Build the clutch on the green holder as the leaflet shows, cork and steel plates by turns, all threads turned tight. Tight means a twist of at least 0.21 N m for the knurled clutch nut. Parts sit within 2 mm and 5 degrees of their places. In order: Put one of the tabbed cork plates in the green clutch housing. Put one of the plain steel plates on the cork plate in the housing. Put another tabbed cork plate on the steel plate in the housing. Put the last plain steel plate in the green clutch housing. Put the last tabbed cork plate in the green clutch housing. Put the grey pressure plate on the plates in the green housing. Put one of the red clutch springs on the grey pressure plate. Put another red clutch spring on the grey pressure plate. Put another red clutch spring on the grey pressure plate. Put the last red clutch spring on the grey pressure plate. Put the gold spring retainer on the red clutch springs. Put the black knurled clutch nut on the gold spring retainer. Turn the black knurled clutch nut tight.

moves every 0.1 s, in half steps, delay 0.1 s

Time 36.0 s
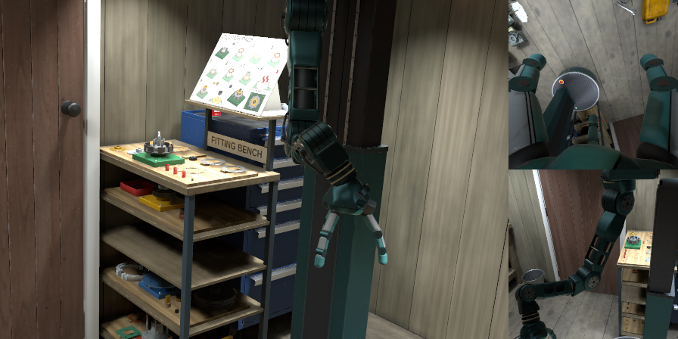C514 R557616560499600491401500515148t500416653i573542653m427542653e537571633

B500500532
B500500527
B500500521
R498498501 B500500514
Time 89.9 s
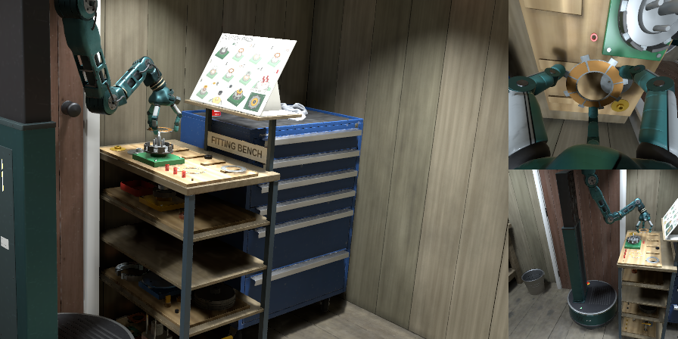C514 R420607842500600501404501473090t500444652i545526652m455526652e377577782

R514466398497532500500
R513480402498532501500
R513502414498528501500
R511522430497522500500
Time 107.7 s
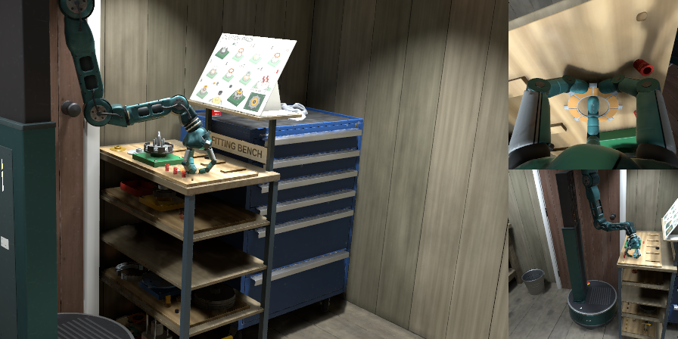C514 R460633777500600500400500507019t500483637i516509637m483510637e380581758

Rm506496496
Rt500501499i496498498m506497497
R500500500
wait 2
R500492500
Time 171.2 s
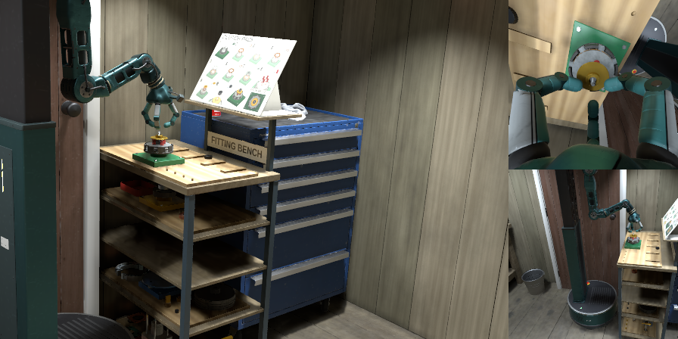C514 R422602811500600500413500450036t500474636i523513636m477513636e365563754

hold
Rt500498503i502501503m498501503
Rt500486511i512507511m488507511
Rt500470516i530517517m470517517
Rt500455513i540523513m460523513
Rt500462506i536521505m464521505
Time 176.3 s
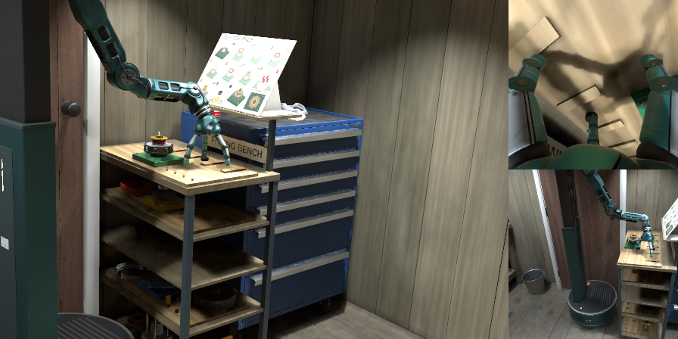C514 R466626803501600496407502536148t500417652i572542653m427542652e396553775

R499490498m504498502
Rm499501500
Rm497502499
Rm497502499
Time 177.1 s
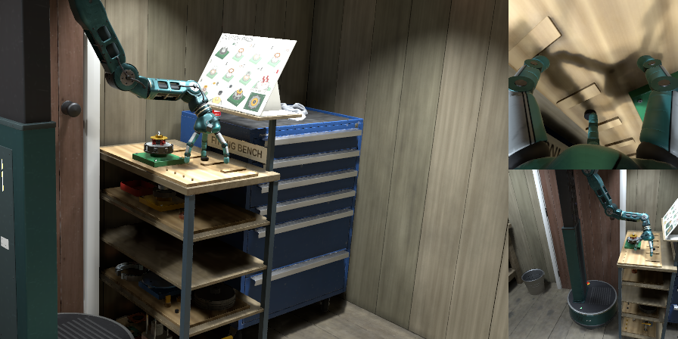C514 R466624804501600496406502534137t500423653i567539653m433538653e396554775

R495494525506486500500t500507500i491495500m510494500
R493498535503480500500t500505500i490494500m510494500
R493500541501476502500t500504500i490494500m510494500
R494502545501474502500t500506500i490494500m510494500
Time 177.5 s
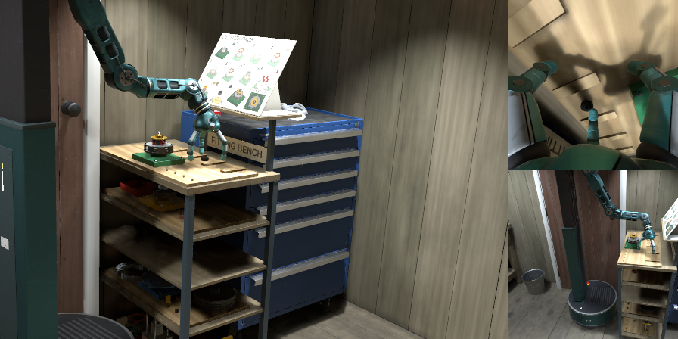C514 R465624810500600500402500522112t500433653i555532653m446531653e395554775

R493502543500476500500t500507500i490494500m510494500
R492502539500476500500t500508500i490494500m510494500
R493500535500478500500t500508500i490494500m510494500
R497500530502482499500t500509500i490494500m510494500
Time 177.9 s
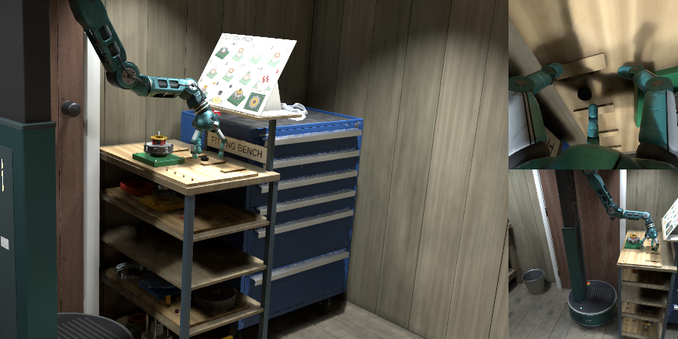C514 R463624817500600499400500506090t500441653i544526653m456525653e395553778

R497500524502486499500t500509500i489494500m510494500
R496502517500490500500t500510500i489494500m511494500
R499500511500494500500t500512500i495497500m505497500
R500500506501496502500t500512500i495497500m505497500
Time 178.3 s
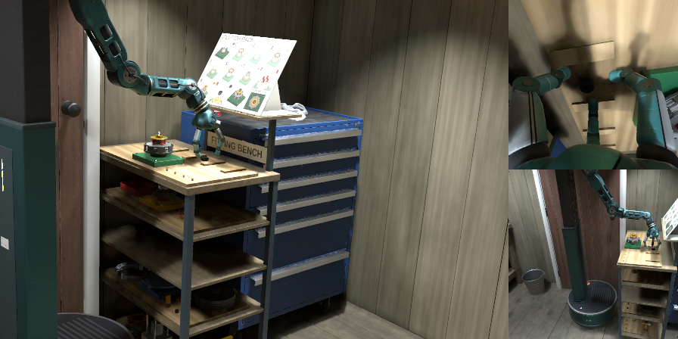C514 R463624823500600499400500495060t500454653i530518653m470517653e396552780

R500500503t500512500
Rt500503499i493496498m507496498
Rt500502500i499500500m501500500
Rt500503500
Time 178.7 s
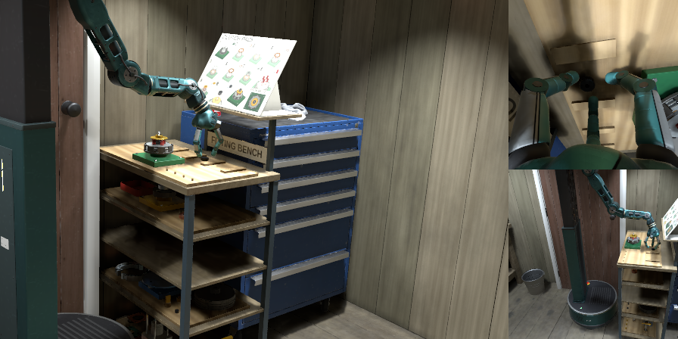C514 R463624823500600500400500494045t500465652i525515652m475514652e396552780

hold
R498500501
R499500508500508500500
R500500516499516498500
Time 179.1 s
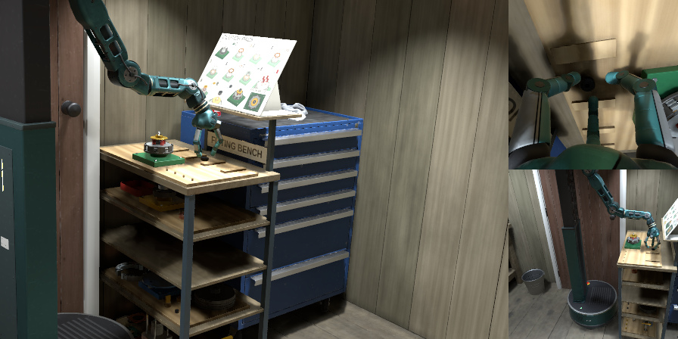C514 R462624824500600500400500494045t500469652i527515653m473515653e396552780

R502498517499516498500
R499500514500512500500
R499500508500508500500
R500500503500504500500
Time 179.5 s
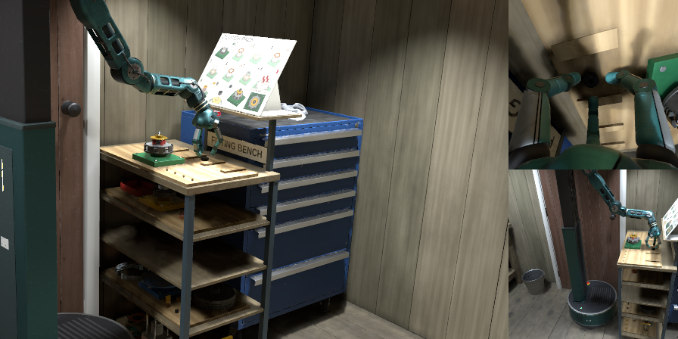C514 R463624827500600500400500504045t500469652i527515653m473515653e398549784

hold
hold
R503516503t500505500i495497500m505497500
R504530507
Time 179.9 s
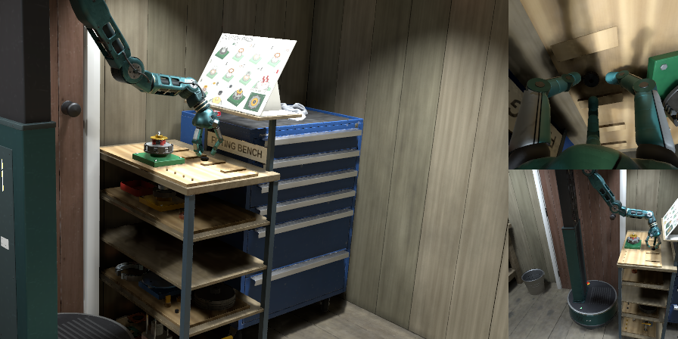C514 R463624827500600500400500506045t500469652i527515653m473515653e398549785

R504530507t500505500i495497500
R501520504t500505500i495497500m505497500
Rt500505500i495497500m505497500
R499502498t500505500i495497500m505497500
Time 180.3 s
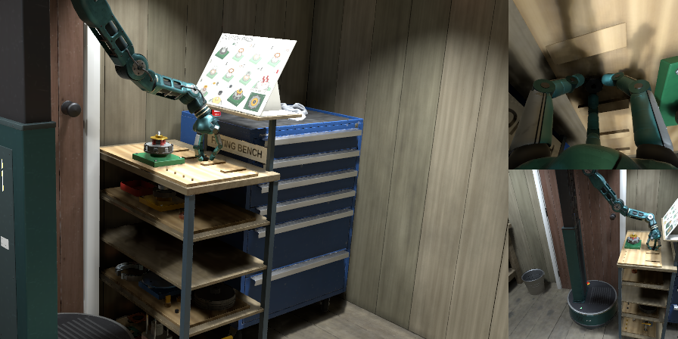C514 R463629828500600500400500505031t500476652i521512653m479512653e401546787

Rt500502500i498499500m505497500
Rt500504499i495497498m505497498
Rt500512495i485491492m515492492
Rt500520490i475486485m523487485
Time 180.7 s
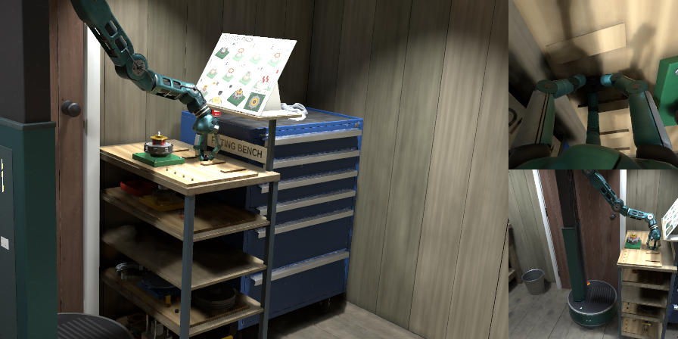C514 R463629828500600500400500505026t500478653i519511653m483510653e401546787

Rt500522488i473484482m526485482
Rt500521489m525486484
hold
hold
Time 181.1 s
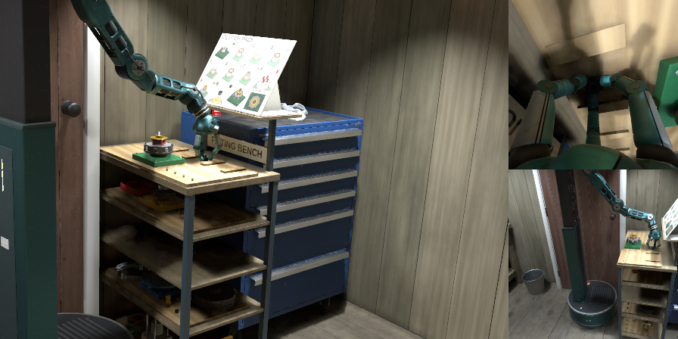C514 R463630828500600500400500505023t500480652i518510652m484509652e401546787

R492480497500496500500i474485483
R477460491500490500500
R453446483500480500500
R434440473500472500500
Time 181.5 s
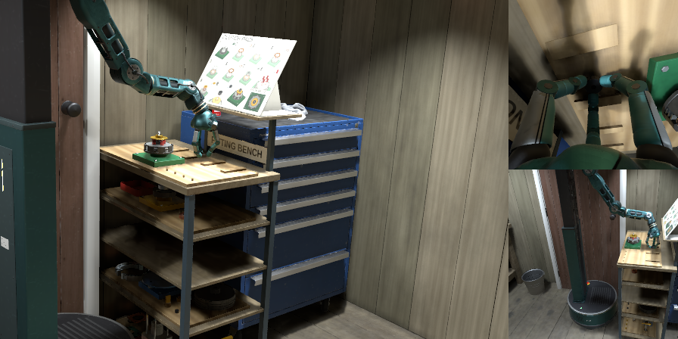C514 R460624827500600500400500501023t500480652i518510652m484509652e397550784

R423436466501468502500
R416432464500466503500
R415432466498464501500
R415432466498462501500
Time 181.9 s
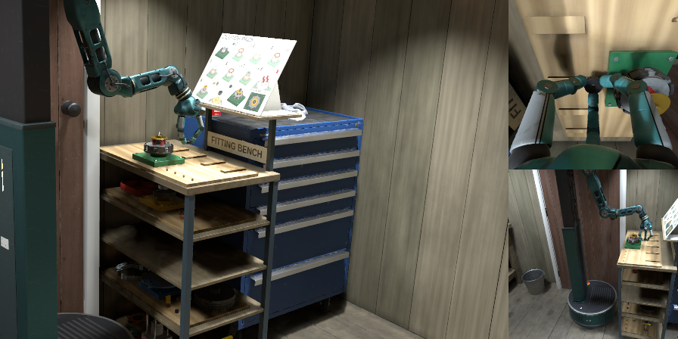C514 R444611820500600500402500478023t500480652i518510652m484509652e382559771

R419440467498464501500
R426452469500468503500
R438472474500474503500
R450488479500480503500
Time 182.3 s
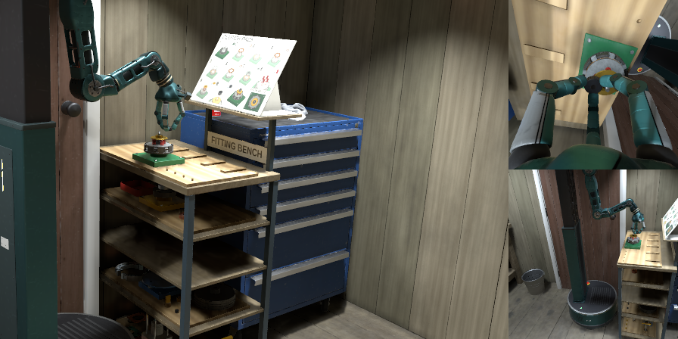C514 R428600813501600500411501455023t500480652i518510652m484509652e371562760

R468498488498486501500
R485502495
hold
hold
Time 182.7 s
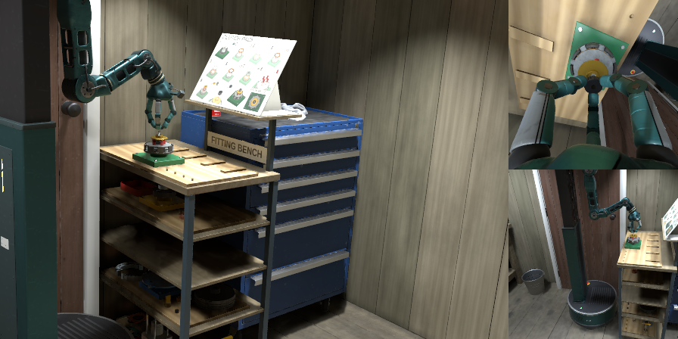C514 R422599811500600500415500448023t500480652i518510652m484509652e366563755

hold
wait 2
R501500502 B499500500
R503500503 B498500500
R505500506 B496500500
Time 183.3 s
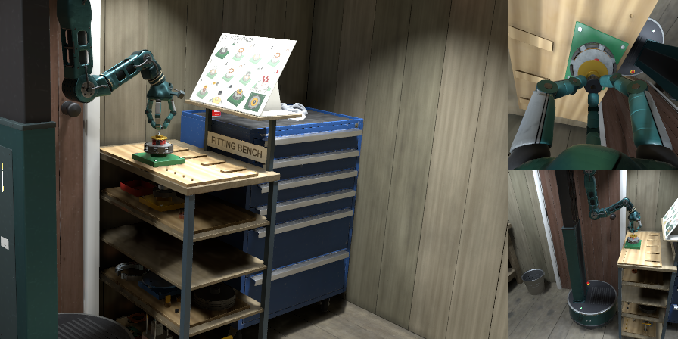C514 R422599811500600500414500448023t500480652i518510652m484509652e366563755

R507498508 B495500500
R508498509 B494500500
R509498511 B493500500
R510500512 B492500500
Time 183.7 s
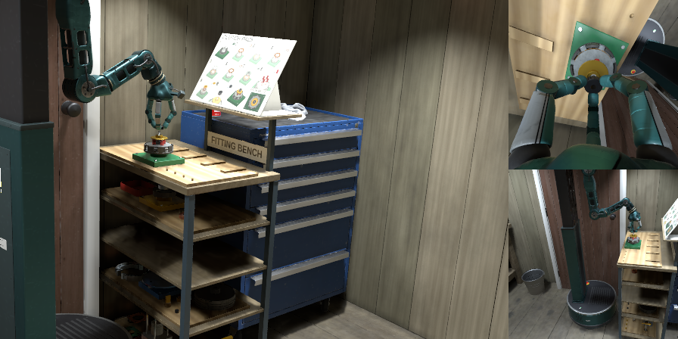C514 R422599811500600500414500448023t500480652i518510652m484509652e366563755

R512500514i474484483 B490500500
R514498517i474484483 B489500500
R516498518i474484483 B488500500
R516500518i475484484m524487485 B488500500
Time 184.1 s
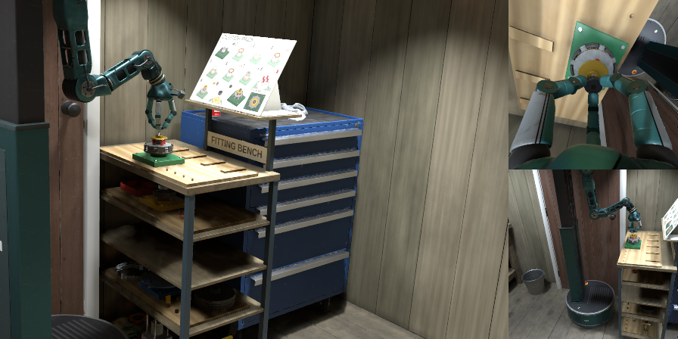C514 R422599811500600499414500448023t500480652i518510652m484509652e366562755

R518500521i475484484m524487485 B487500500
R520500523i475484484m524487485 B485500500
R520498523502498499500i475484484m524487485 B484500500
R520498523i475484484m524487485 B484500500
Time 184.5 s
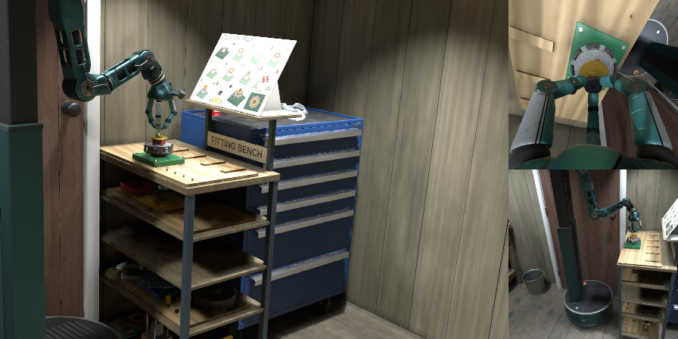C514 R423599812500600499414499448023t500480652i518510652m484509652e366562755

R521498524i475484484m524487485 B484500500
R522500526i475484484m524487485 B483500500
R524500527i475484484m524487485 B483500500
R524500527i475484484m524487485 B483500500
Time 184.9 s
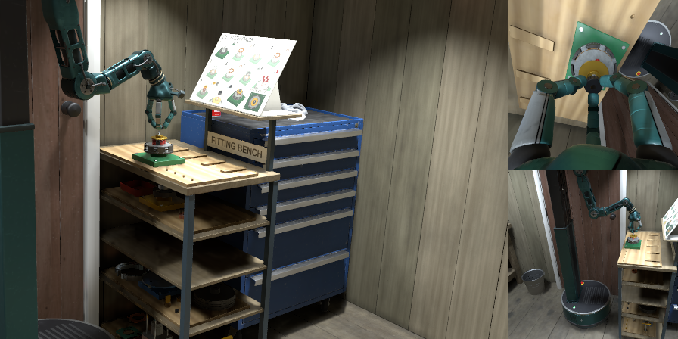C514 R422599811500600500415500447023t500480652i518510652m484509652e366560755

R522498526i475484484m524487485 B482500500
R524498527i475483484m524487485 B482500500
R522498526i475483484m524487485 B482500500
R522500526i475483484m524487485 B482500500
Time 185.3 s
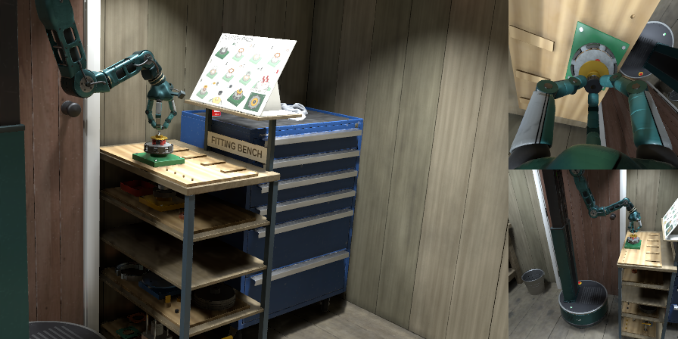C514 R423599812500600500415500448023t500480652i518510652m484509652e365558754

R522500528i475483484m524487485 B482500500
R522500528i475483484m524487485 B483500500
R522498526i475483484m524487485 B483500500
R521498524i475483484m524487485 B483500500
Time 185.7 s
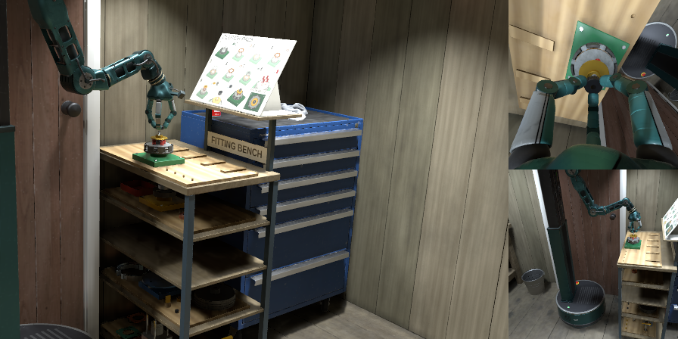C514 R422599812500600500415500448023t500480652i518510652m484509652e365556754

R521500524i475483484m524487485 B484500500
R520500523i475483484m524487485 B485500500
R520498523i475483484m524487485 B486500500
R518500521i475483484m524487485 B487500500
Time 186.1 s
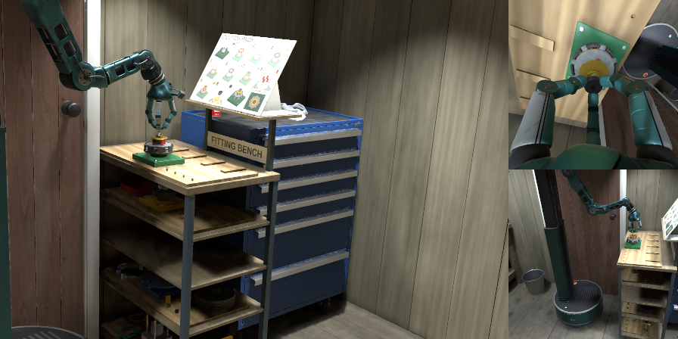C514 R422599812500600500415500447023t500480652i518510652m484509652e364553753

R517500520i475483484m524487485 B487500500
R514500517i475483484m524487485 B488500500
R513498515i475483484m524487485 B489500500
R513498515i475483484m524487485 B491500500
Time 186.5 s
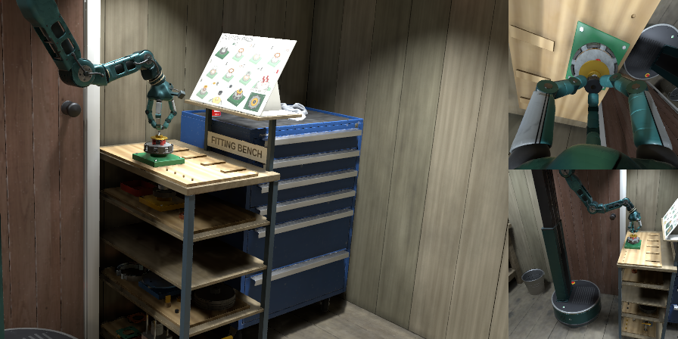C514 R422599812500600500415500448023t500480652i518510652m484509652e364550753

R512500514i475483484m524487485 B491500500
R509500511i475483484m524487485 B493500500
R508500509i475483484m524487485 B494500500
R507500508i475483484m524487485 B495500500
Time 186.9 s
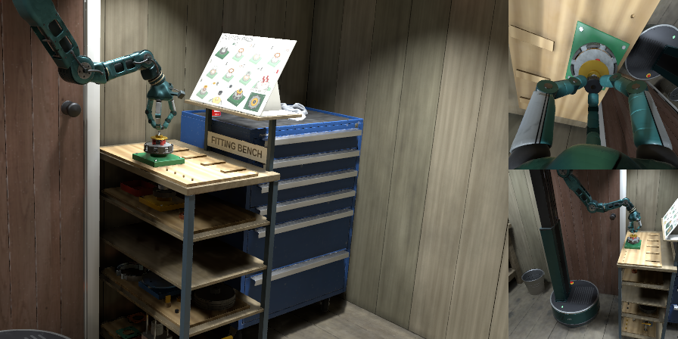C514 R422599812500600500415500448023t500480652i518510652m484509652e364548753

R505500506t501521489i475483484m524487485
Ri475483484m524487485 B498500500
Ri475483484m524487485
R501500502i475483484m524487485
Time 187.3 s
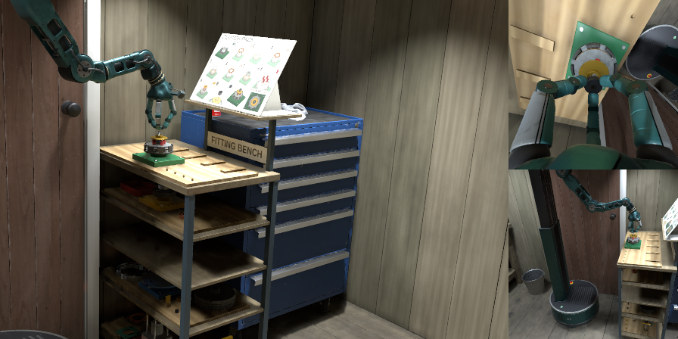C514 R422599811500600500415500448023t500480652i518510652m484509652e364547753

Ri475483484m524487485
Ri475483484m524487485
Rt501521489i475483484m524487485
Rt501521489i475483484m524487485
Rt501521489i475483484m524487485
Rt501521489i475483484m524487485
Rt501521489i475483484m524487485
Ri475483483m524487485
Ri475483483m524487485
R499504498i475483483m524487485
